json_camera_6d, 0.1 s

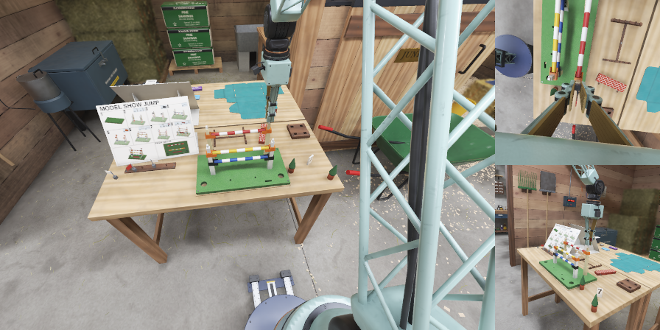R 98 -217 844, 0 67 75, -13 -74 66, 13. Base. Camera 754, 0 -66 -75
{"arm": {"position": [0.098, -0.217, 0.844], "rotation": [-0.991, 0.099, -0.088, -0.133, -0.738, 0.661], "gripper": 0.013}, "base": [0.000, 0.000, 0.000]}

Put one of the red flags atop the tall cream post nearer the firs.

{"arm": {"position": [0.098, -0.212, 0.850], "rotation": [-0.991, 0.100, -0.088, -0.133, -0.739, 0.661], "gripper": 0.007}, "base": [0.000, 0.000, 0.000]}
